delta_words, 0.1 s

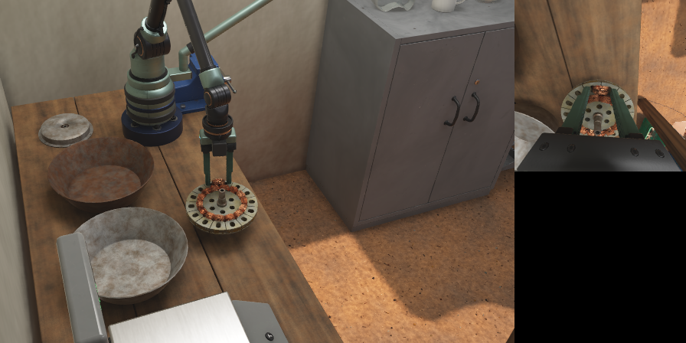R -49 884 1036, 2 100 -3, 99 -1 16, 40. Camera 967, 3 64 77, 100 -5 0

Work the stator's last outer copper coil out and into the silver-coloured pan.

R right 1 down 8 near 3 tipaway 1 tipleft 1
